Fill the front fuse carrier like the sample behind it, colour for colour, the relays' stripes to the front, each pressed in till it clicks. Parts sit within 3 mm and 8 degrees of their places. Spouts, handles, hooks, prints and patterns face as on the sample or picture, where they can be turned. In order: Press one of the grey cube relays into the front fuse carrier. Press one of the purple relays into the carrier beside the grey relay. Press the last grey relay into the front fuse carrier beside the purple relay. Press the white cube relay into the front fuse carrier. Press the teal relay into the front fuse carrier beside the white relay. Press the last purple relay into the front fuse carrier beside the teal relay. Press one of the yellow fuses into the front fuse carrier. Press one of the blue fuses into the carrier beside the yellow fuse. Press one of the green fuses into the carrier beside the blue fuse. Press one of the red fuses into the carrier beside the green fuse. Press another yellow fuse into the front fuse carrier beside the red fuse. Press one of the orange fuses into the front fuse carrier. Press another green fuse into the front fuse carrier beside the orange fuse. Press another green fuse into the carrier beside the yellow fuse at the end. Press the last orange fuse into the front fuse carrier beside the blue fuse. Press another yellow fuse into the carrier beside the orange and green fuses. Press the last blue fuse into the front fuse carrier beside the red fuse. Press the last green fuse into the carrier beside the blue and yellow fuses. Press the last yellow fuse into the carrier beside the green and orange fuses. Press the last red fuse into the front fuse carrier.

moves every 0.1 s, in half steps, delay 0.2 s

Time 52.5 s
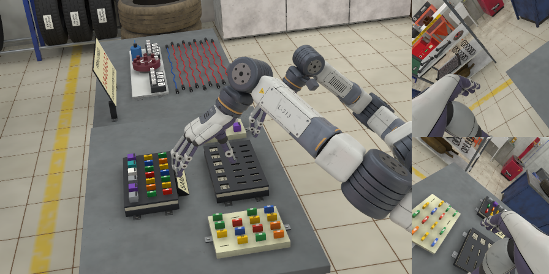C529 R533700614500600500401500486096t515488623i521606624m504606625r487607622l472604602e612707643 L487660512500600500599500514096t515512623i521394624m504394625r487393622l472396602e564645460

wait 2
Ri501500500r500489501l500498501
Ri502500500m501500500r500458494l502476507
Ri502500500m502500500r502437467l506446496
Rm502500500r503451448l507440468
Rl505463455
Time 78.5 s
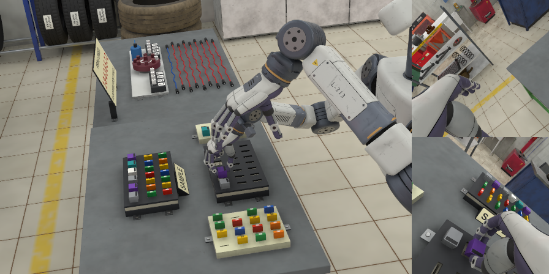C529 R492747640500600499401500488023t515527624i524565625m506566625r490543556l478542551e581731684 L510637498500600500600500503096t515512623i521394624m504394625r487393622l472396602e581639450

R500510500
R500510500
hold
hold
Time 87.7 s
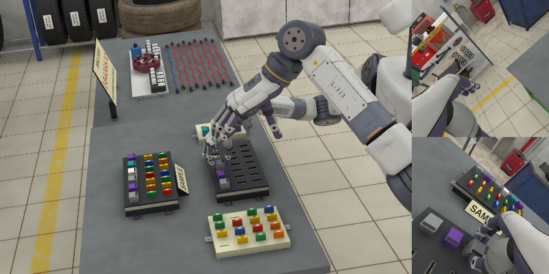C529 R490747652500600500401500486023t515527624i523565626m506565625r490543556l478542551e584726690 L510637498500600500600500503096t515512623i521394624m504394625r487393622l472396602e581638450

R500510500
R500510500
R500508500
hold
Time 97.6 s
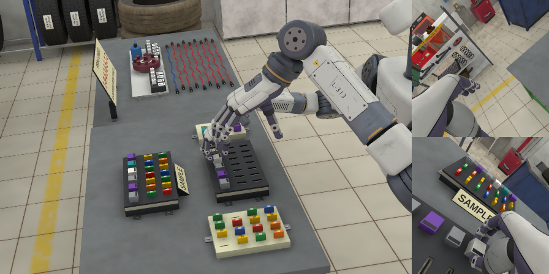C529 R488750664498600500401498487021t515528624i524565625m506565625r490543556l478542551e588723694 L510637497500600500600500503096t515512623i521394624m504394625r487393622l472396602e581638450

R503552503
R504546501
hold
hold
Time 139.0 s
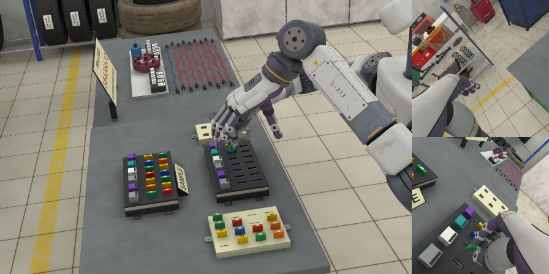C529 R502742668499600503482497598004t515537624i524555625m506556625r490542556l478542551e567696699 L510638497500600500600500503096t515512623i521394624m504394625r487393622l472396602e581639450

R501536504
R500524500
hold
hold
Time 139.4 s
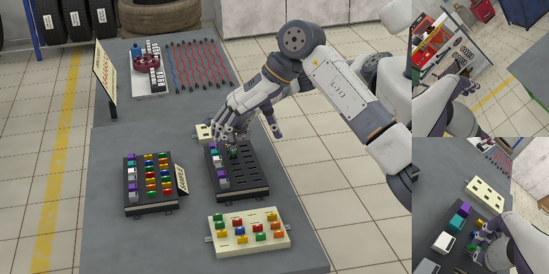C529 R502748669499600503486497599004t515537624i524555625m506556625r490542556l478542551e568697699 L510637498500600500600500503096t515512623i521394624m504394625r487393622l472396602e581638450

hold
hold
R500500500499506499500
R500500500499512496500
R500502500
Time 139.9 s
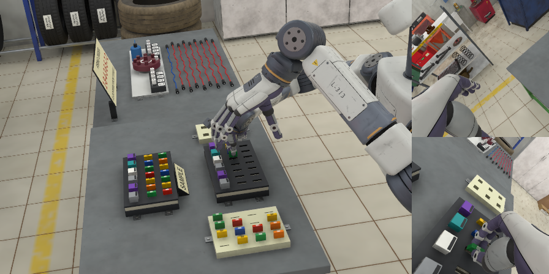C529 R502748669499600502487498599004t515537624i524555625m506556625r490542556l478542551e567698699 L510637498500600500600500503096t515512623i521394624m504394625r487393622l472396602e581638450

R499502501499504499500
R500504500
R500506500
R500510500
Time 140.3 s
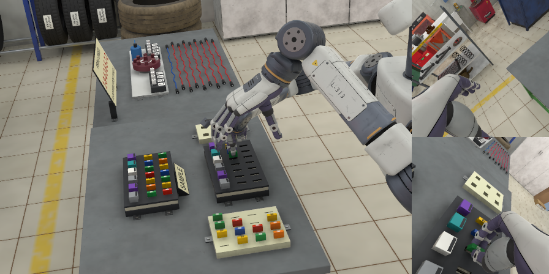C529 R502748669501600501491499600004t515537624i524555625m506556625r490542556l478542551e566698698 L510637497500600500600500503096t515512623i521394624m504394625r487393622l472396602e581638450

R500510500
hold
hold
hold
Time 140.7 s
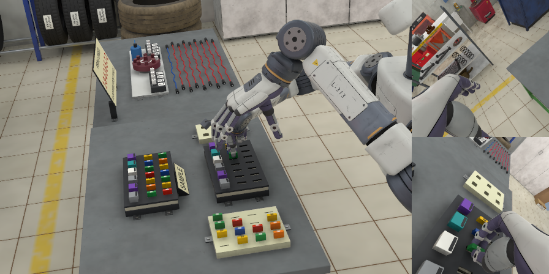C529 R502749669501600501491499600004t515537624i524555625m506556625r490542556l478542551e567699698 L510637497500600500600500503096t515512623i521394624m504394625r487393622l472396602e581638450

R500514500t502518494i498489496m500491496r500501500
R500524500t504530486i496483492m499485492r500500501
R503532500t505537480i495479490m499482489
R503536500
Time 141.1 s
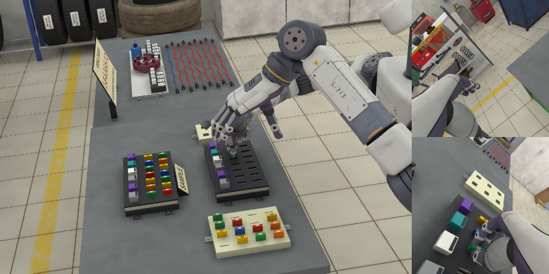C529 R502750669500600501491499600003t514537624i522555625m505556625r490543556l478542551e567699697 L510637497500600500600500503096t515512623i521394624m504394625r487393622l472396602e581638450

R504534501t507538479m501482490r500501499
Ri495481491
hold
hold
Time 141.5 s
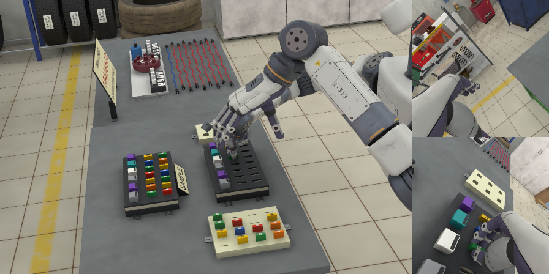C529 R503752669500600502491498600002t516538624i526554625m508556624r490543556l478542551e567700697 L511637497500600500600500503096t515512623i521394624m504394625r487393622l472396602e581638450

R500518500t503529486i495486494m498487494
R500510500t501510496i498495498m499495498
R499504501t500499500i500501500m500501500
R500498500t500497500i501503500m500503500
R500480500t500496500i501505500m500505500
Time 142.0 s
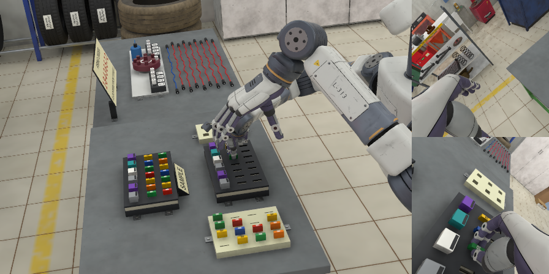C529 R502752669501600501491499600005t516536624i525555625m508556624r490543556l478542551e567700697 L510637497500600500600500503096t515512623i521394624m504394625r487393622l472396602e581638450

R501462499500498500500
R500454492500492500500i500503500m500501500r500500501
R499458482500482500500i499502500m499500500r500499502l500500503
R499474459500456500500i498502500m499501500r500498506l501498505e500480508
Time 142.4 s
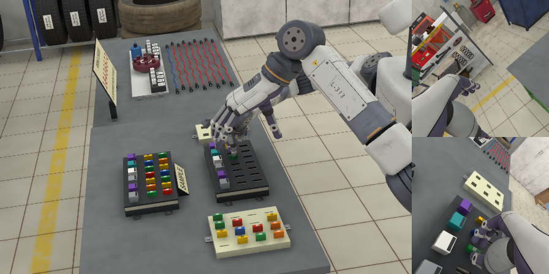C529 R503746669501600501489499599013t516532624i526560625m508561624r490543556l478542551e567698698 L510637498500600500600500503096t515512623i521394624m504394625r487393622l472396602e581638450

R499490434500428500500t499499501m499501501r500499504l501497504e506482511
R500500412500406500500m499501501r500497504l501498504e510486513
R500500401500394500500r500498503l500499504e513488513
R500500395497388500500r500499503l500500503e515486516
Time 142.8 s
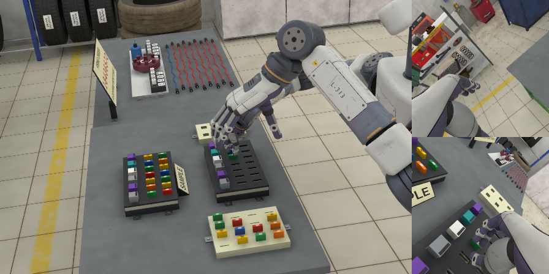C529 R502743657500600502449499586015t515531624i524562625m507562625r490541562l479539556e567695700 L510637498500600500600500503096t515512623i521394624m504394625r487393622l472396602e581638450

R500500395497388500500
R499500394497386500500r500500502
R498500395497386500500r500501502
R498500395497386500500
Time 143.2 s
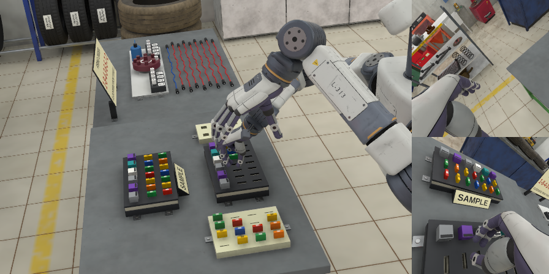C529 R502743634500600501401500517016t515531625i524562625m506562625r490539565l478539559e569693702 L510637498500600500600500503096t515512623i521394624m504394625r487393622l472396602e581638450

R498500395497386500500e479486490
R498500395497388500500
R496500397497388500500
R498500395497388500500
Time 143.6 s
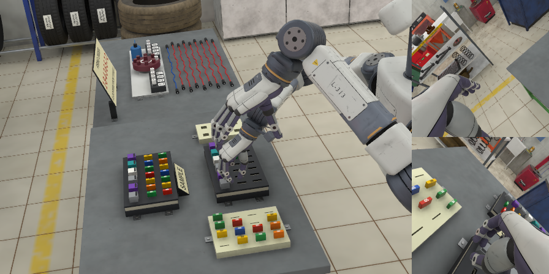C529 R502743616500600501412501452016t515531625i524562625m506562625r490540566l478539559e565691700 L510637498500600500600500503096t515512623i521394624m504394625r487393622l472396602e581638450

R495498398497390500500
R496498400499394499500
R496500402499396499500
R499510419497416500500
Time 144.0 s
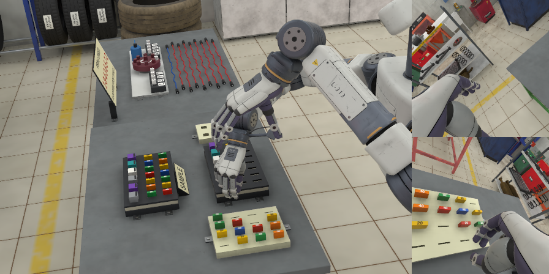C529 R502743596500600501468501405016t515531625i524562625m506562625r490540566l478539559e552691688 L510637498500600500600500503096t515512623i521394624m504394625r487393622l472396602e581638450

R502524442497438500500
R502542470499466501500
R499552490
R500550500
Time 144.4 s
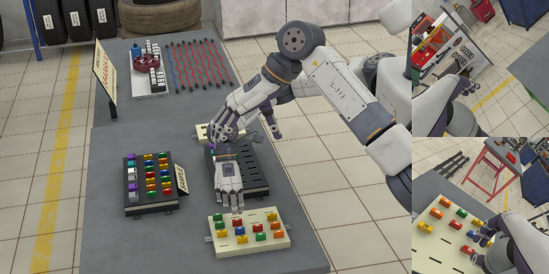C529 R502747584500600500513500401016t515531625i524562625m506562625r490540566l478539559e543696673 L510637497500600500600500503096t515512623i521394624m504394625r487393622l472396602e581638450

R501538501
R500520500
hold
R500502500
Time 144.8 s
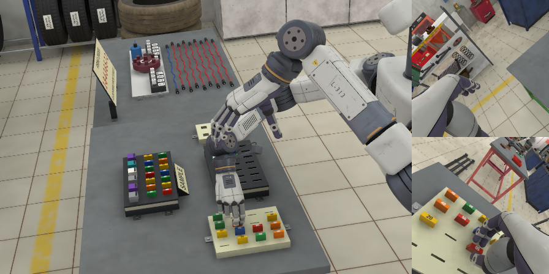C529 R502755584500600500514500401016t515531625i524562625m506562625r490540566l478539559e544700672 L510637498500600500600500503096t515512623i521394624m504394625r487393622l472396602e581638450

hold
hold
Rt500506500i500496500m500495500
hold
Rt500506500i500495500m500495500
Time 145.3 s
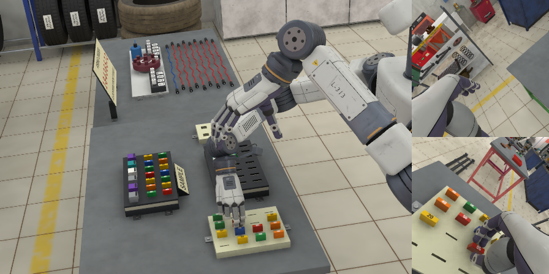C529 R502755584500600500514500401014t515532625i524561625m506561625r490540566l478539559e544700672 L510637498500600500600500503096t515512623i521394624m504394625r487393622l472396602e581638450

Rt500506500i500495500m500495500
Rt500502499i500499500m500499499
Rt501507497i499498499m500497498r500500499
Rt501513495i498495498m500494497r500500497l501500498
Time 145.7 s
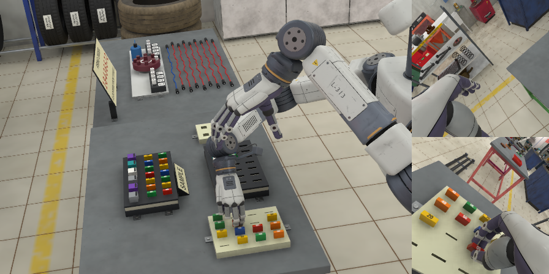C529 R502755584500600500514500401006t515536625i524557626m506557626r490540566l478539559e544700672 L510637498500600500600500503096t515512623i521394624m504394625r487393622l472396602e581638450

Rt502517494i498493497m499492496
R500490500r500500497l501501497
R500470500i499493497r500500497e494482503
R499446504500504500500r500500497l500500498e494468511
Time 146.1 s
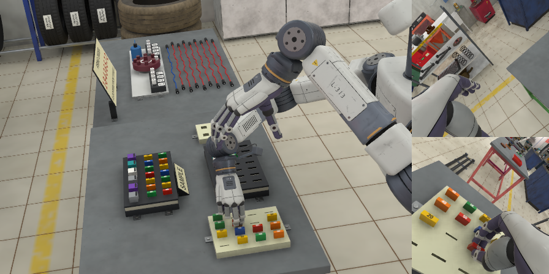C529 R502755584500600500514500401004t515538624i523557625m506557625r490540563l479540557e544700672 L510637498500600500600500503096t515512623i521394624m504394625r487393622l472396602e581638450

R500428511500512500500r500500497l500500498
R501428527500532500500
R501446552500562500500r500501497l500501498
R501468575500586500500
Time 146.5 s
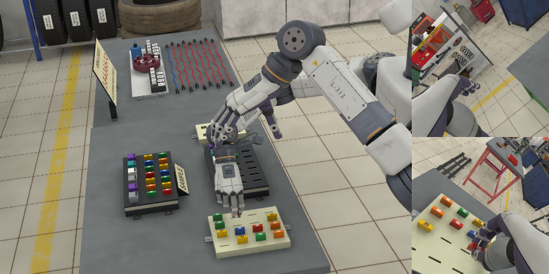C529 R502741587499600500499500400004t515538624i524557625m506557625r490540560l479540554e545693677 L510638497500600500600500503096t515512623i521394624m504394625r487393622l472396602e581638450

R504486586499600499500r500501498l500501498
R505496588499604499500
R504500589499608499500r500501498l500501498
R503500591500612500500
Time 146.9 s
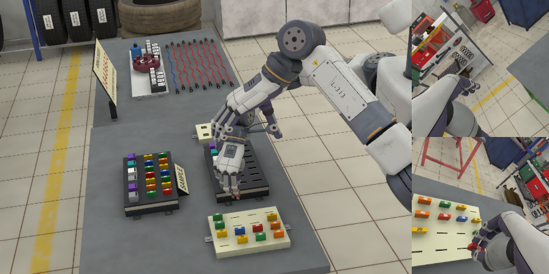C529 R502738602500600500445500417004t515538624i524557625m506557625r490541557l478541552e557689693 L510637498500600500600500503096t515512623i521394624m504394625r487393622l472396602e581638450

R501500592499616501500
R501500595500616503500
R501500598501618501500
R500500596503618500500
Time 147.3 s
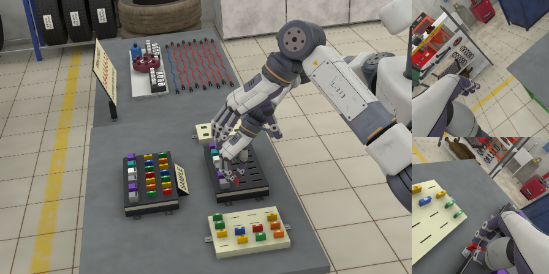C529 R503738623498600500401498488004t515538624i524557625m506557625r490542556l478542551e566690700 L510637498500600500600500503096t515512623i521394624m504394625r487393622l472396602e581638450

R501502598501620499500
R500502596501618499500
R502502599503618500500e480514480
R504504595503616500500e477508480
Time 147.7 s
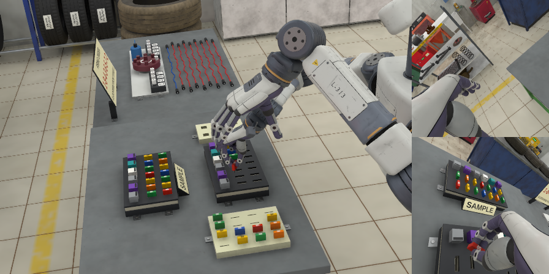C529 R503738642498600500422498563004t515538624i524557625m506557625r490542556l478542551e566693699 L510637497500600500600500503096t515512623i521394624m504394625r487393622l472396602e581638450

R503508585501606499500e475486486
R501516572501590496500e475460494
R500528548503560497500e479460496
R500540525501532499500t501515495r499501500e489478497
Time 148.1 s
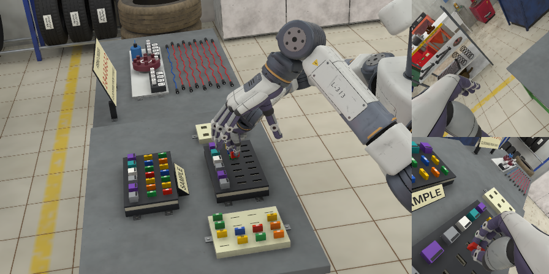C529 R504740658499600502478498598004t515538624i524557625m506557625r490542556l478542551e562691697 L510637498500600500600500503096t515512623i521394624m504394625r487393622l472396602e581639450

R503542508
R501530501
R500518500
hold
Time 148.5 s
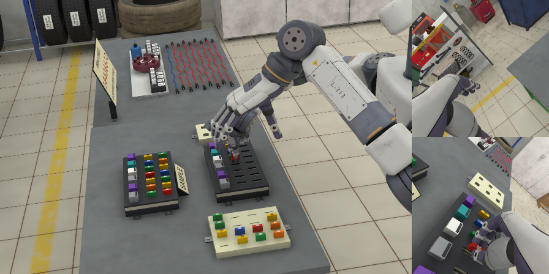C529 R504747660500600502486498599004t515538624i524557625m506557625r490543556l478542551e560689696 L510637498500600500600500503096t515512623i521394624m504394625r487393622l472396602e581638450

hold
hold
R499500499500496500500
R499500499500494500500
R499502499500494500500
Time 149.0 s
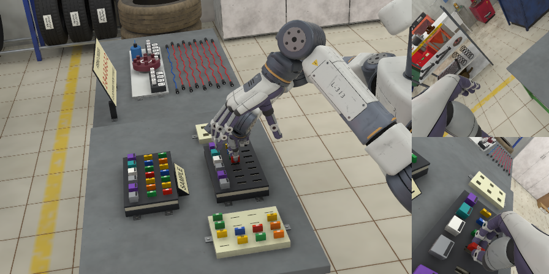C529 R504748660500600502486498599004t515538624i524557625m506557625r490543556l478542551e560689696 L510637498500600500600500503096t515512623i521394624m504394625r487393622l472396602e581638450

R500504500
R500506500
R500508500
R500508500
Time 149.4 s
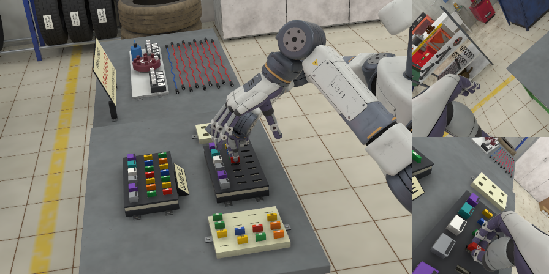C529 R503748660500600502483498599004t515538624i524557625m506557625r490543556l478542551e560689696 L510637498500600500600500503096t515512623i521394624m504394625r487393622l472396602e581638450

R500508500
R500506500
hold
hold
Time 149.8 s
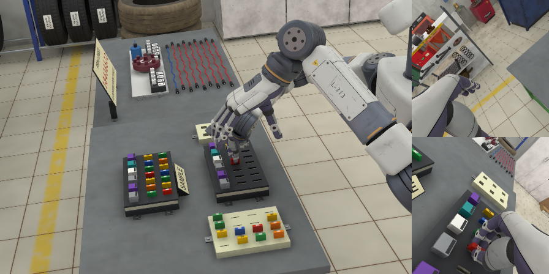C529 R503750660500600502483498599004t514538624i524557625m506557625r490543556l478542551e560690696 L510637497500600500600500503096t515512623i521394624m504394625r487393622l472396602e581638450

R501512501t501519492i498491497m500491496l500500501
R501522501t503531485i497485494m499485492r500500501
R503530500499500499500t505538479i496481492m499481490
R504532501i497481491m499481489
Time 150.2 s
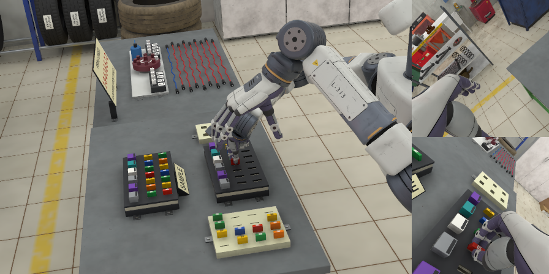C529 R503751660499600502483498599003t514539624i523557625m504556625r490543557l478542551e561690696 L510637497500600500600500503096t515512623i521394624m504394625r487393622l472396602e581638450

R504526501t506537479i498480491r500501499
Rt507538478i497481491l501500499
Ri492483492m497482490
hold
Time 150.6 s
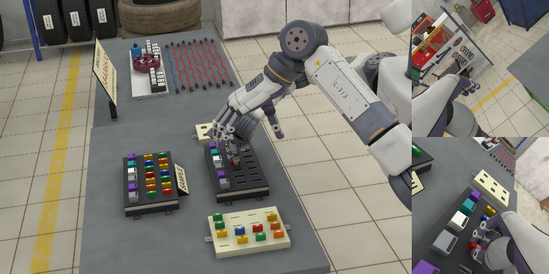C529 R504752660499600502483498599002t516539624i524557625m508556624r490543556l478542551e561691696 L511637497500600500600500503096t515512623i521394624m504394625r487393622l472396602e581638450

hold
R501516501t503520491i497490496m500490495
R500510500t501500500i499500500m501499500
R500504500t500498500i499502500m501502500
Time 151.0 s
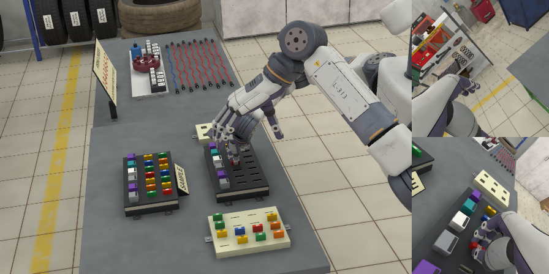C529 R504752660499600502483498599003t515539624i526557625m506557625r490543556l478542551e561691696 L511637497500600500600500503096t515512623i521394624m504394625r487393622l472396602e581638450

R500496500t500496500i500504500m501504500
R500480500i499504500m501504500
R500462497500498500500
R501452493500492500500t500497500i499500500m500501500r500499502l500499501e500474508
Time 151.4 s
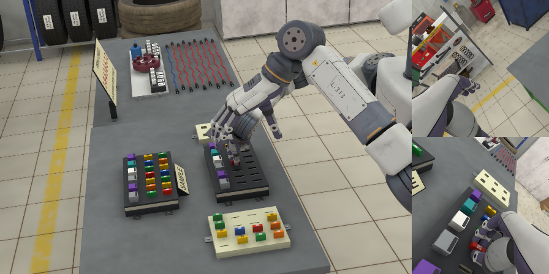C529 R504751660500600502483499599011t515535624i525561625m507560625r490543556l478542551e561691696 L510637498500600500600500503096t515512623i521394624m504394625r487393622l472396602e581638450

R504458484500482500500m499500500r500498505l501498505
R513474465500456500500i499500500r500499504l500499504
R519490442500428500500i500501500r500497504l501498504
R526498424500406500500r500498504l500499504
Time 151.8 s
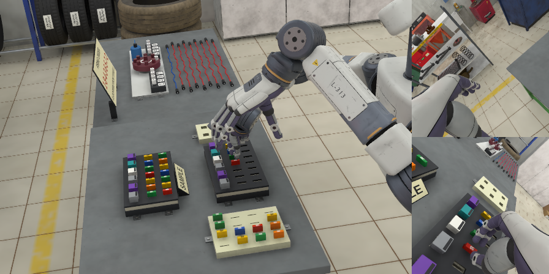C529 R505743655500600501463499593014t515532624i523562625m507562625r490542560l478540555e561687698 L510637498500600500600500503096t515512623i521394624m504394625r487393622l472396602e581639450

R529500415500394500500l501499504e525482523
R530500411499388499500r500500502l500500502
R529500410499388499500m500501500r500500502l500500501
R530500408497388500500l500500501
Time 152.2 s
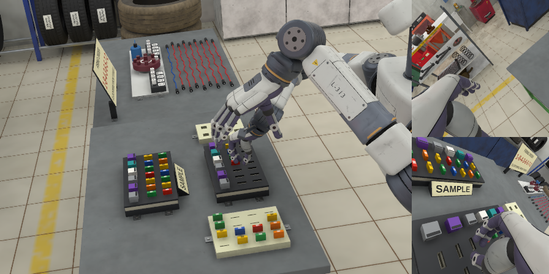C529 R511743638499600501411499546015t515532624i524562625m507562625r490540564l479539559e566684702 L510637498500600500600500503096t515512623i521394624m504394625r487393622l472396602e581638450

R530500408497386500500
R530500411499388499500r500501501e513486510
R530500411499388499500e497482500
R527500411499388499500e482478493
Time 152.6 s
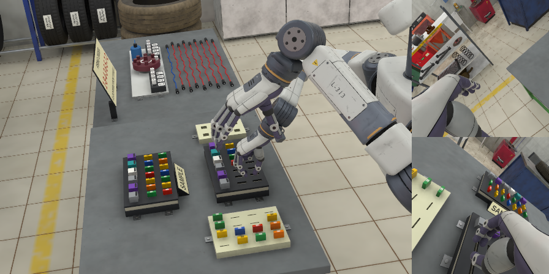C529 R517743620500600501404500472015t515532624i524562625m507563625r490540566l478539560e570682705 L510637498500600500600500503096t515512623i521394624m504394625r487393622l472396602e581638450

R526500410497388500500e466480480
R524500414497392500500
R526500415499394499500e437472456
R523500418499398499500e427478440
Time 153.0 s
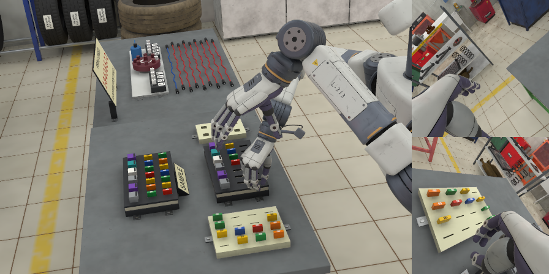C529 R523743603499600501449500414015t515532624i524562625m507563625r490540566l478539560e564678701 L510637498500600500600500503096t515512623i521394624m504394625r487393622l472396602e581638450

R522500419499402499500e425492430
R517510435499422499500
R513522456499446499500
R507540479499474499500
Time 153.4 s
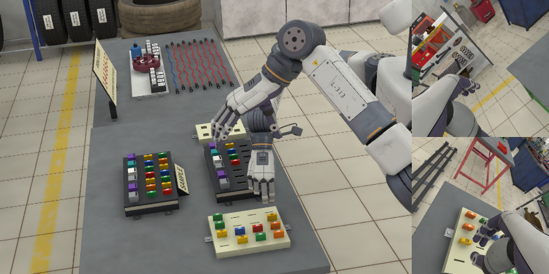C529 R526744590500600501502501400015t515532624i524562625m507563625r490540566l478539560e550676689 L510637497500600500600500503096t515512623i521394624m504394625r487393622l472396602e581638450

R504552493499490501500
R501550501
R500538500500500500500
R499522499
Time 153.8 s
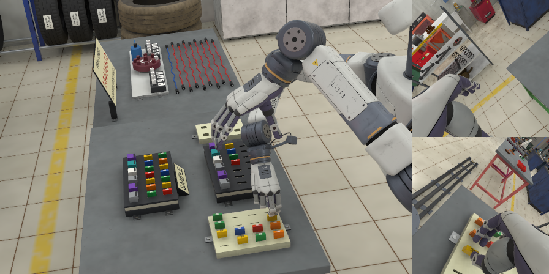C529 R528752587500600500514500401015t515532624i524562625m507563625r490540566l478539560e548682685 L510637498500600500600500503096t515512623i521394624m504394625r487393622l472396602e581638450

R500510500
hold
hold
hold
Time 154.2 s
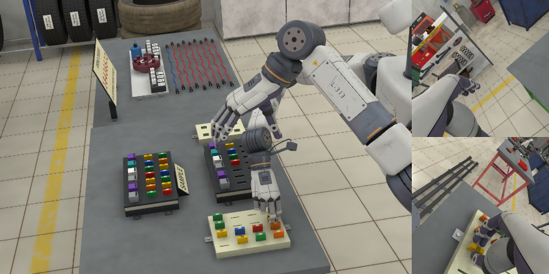C529 R527755587500600500514500401015t515532624i524562625m507563625r490540566l478539560e548684684 L510637497500600500600500503096t515512623i521394624m504394625r487393622l472396602e581638450

hold
hold
Rt500503500i500496500m500496500
hold
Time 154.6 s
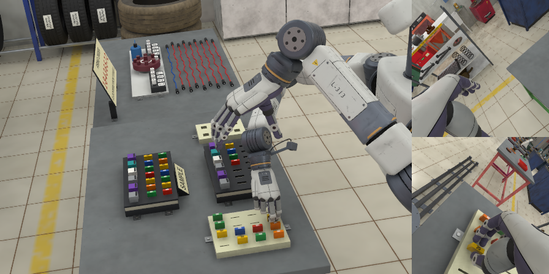C529 R527755587500600500514500401015t515532624i524562625m507563625r490540566l478539560e548684684 L510637498500600500600500503096t515512623i521394624m504394625r487393622l472396602e581638450

Ri500496500m500496500
Rt500502500i500495500m500496500
Rt500502500m500496500
Rt500498500i500495500m500495500
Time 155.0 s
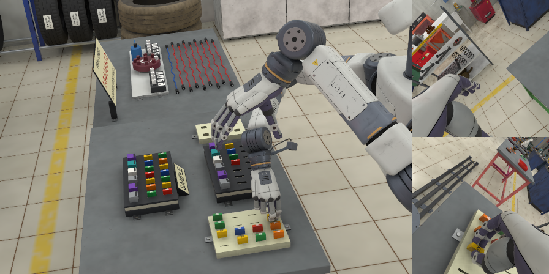C529 R527755587500600500514500401008t515535624i524557625m507558625r490540566l478539560e548684685 L510637498500600500600500503096t515512623i521394624m504394625r487393622l472396602e581638450

Rt500503499i499498499m499499499
Rt501510497i498497498m499498498r500500497l501500498
Rt502517494i498495497m499496497
Rt502515495r500500497l501500497
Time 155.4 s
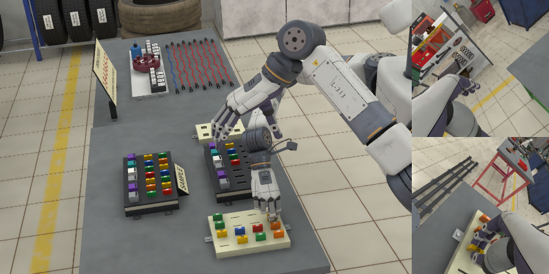C529 R527755587500600500514500401006t515535624i524555625m506556625r490540565l479539559e548684684 L510637498500600500600500503096t515512623i521394624m504394625r487393622l472396602e581638450

R500492500t501513496i499493498m500494498r500500497
R500470500m500494497r500500497l501500497e499478504
R497446503i499492497r500500497
R496428510r500500497l500500498
